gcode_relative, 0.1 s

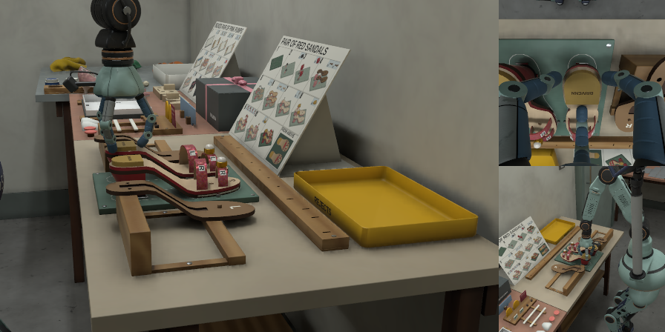R 294 75 89, 0 0 -100, 50 87 0, 61, tips 0 -38 147, 33 19 147, -33 19 147. Base. Camera 191 -1159 377, 27 92 -27, 96 -28 1

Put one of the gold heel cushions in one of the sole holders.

G91 G1 X0.1 Y0.0 Z-0.3 A0.0 B0.0 C0.0 S51.8
M100 (thumb) 0.0 2.6 0.0
M100 (index) -2.2 -1.6 0.0
M100 (middle) 2.2 -1.6 0.0
